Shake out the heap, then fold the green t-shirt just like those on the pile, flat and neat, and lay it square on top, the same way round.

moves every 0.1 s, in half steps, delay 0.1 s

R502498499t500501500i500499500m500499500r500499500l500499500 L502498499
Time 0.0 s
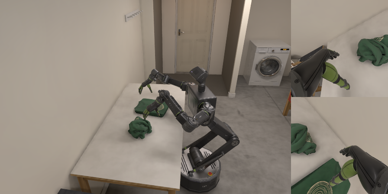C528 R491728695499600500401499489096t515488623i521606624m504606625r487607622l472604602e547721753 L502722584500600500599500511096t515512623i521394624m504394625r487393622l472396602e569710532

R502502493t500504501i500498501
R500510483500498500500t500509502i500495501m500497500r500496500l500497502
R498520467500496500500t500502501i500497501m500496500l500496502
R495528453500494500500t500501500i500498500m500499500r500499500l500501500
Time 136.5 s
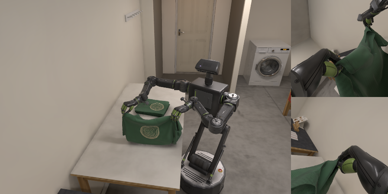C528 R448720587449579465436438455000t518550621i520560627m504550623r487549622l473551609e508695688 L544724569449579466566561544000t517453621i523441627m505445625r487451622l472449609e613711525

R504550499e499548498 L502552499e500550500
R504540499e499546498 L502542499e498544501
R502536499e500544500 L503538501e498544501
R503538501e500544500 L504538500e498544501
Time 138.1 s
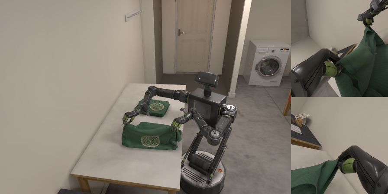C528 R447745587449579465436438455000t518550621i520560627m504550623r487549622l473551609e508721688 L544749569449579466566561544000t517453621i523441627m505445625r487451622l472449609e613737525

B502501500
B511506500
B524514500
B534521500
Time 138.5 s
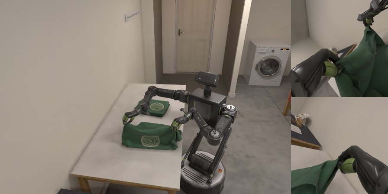C528 R447745586449578464436438455000t518550621i520560627m504550623r487549622l473551609e507721686 L544749568449579466566562543000t517453621i523441627m505445625r487451622l472449609e612737523

B538524500
B534521500
B523514500
hold
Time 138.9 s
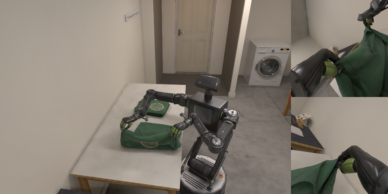C528 R444745565449579465436438455000t518550621i520560627m504550623r487549622l473551609e504721668 L540750548449579467566561544000t517453621i523441627m505445625r487451622l472449609e609737505

hold
hold
hold
hold
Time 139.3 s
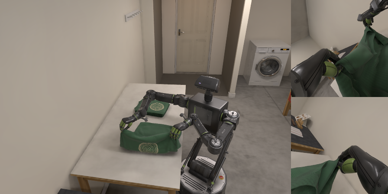C528 R443744567449578464436438456000t518550621i520560627m504550623r487549622l473551609e504721668 L540748549449579466566562543000t517453621i523441627m505445625r487451622l472449609e608737504

hold
hold
hold
hold
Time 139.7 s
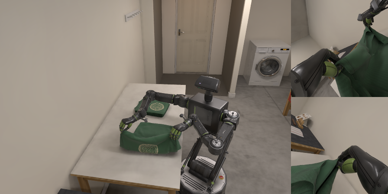C528 R443745564449579465436438455000t518550621i520560627m504550623r487549622l473551609e504721666 L540749547449579466566561544000t517453621i523441627m505445625r487451622l472449609e609737503

hold
hold
hold
hold
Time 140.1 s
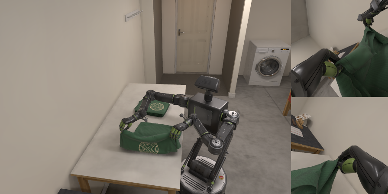C528 R443745565449579465436438455000t518550621i520560627m504550623r487549622l473551609e504721667 L540749548449579466566561544000t517453621i523441627m505445625r487451622l472449609e608737503

hold
R502504495502500499500 L502504495502498499500
R501510485503498497500 L501510487501498497500
R498520473504496494500 L499518475503496497500
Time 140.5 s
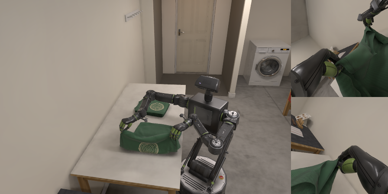C528 R443746565449579465435438455000t518550621i520560627m504550623r487549622l473551609e503721666 L540750547449579466566561544000t517453621i523441627m505445625r487451622l472449609e609737503

R498528467506494493500 L498524467504496494500
R497534458506494493500 L498530460506494493500
R496536452507494491500 L497534458506492493500
R498538449507494491500 L494534457506492493500
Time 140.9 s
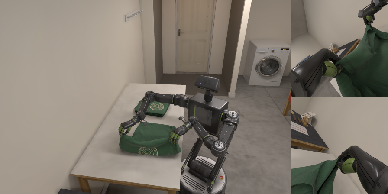C528 R442752557455583466434444450000t518550621i520560627m504550623r487549622l473551609e501721659 L539755540454582467567557548000t517453621i523441627m505445625r487451622l472449609e613740500

R496538450507494491500 L495534455505494492500e527510485
R496538450507492491500 L495534455505494492500e525506486
R496536450507492491500 L495534455506492493500e524510489
R496536450506494493500 L495532455506494493500e522510491
